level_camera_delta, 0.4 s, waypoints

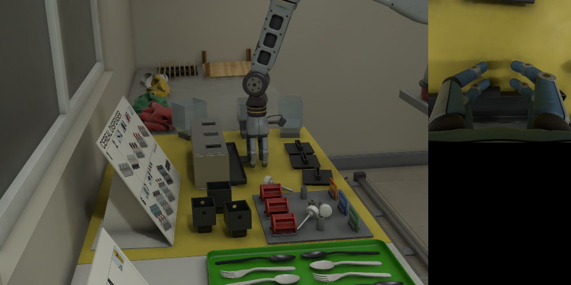R 112 626 1628, 0 100 0, 7 0 -100, 38, tips 18 -27 146, 18 27 146, -18 27 146, -18 -27 146. Base. Camera 649, -1 33 95, 100 4 0

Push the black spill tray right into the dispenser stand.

R463499497500500500501t500500500i500500500m500501500r500499500 B500500500
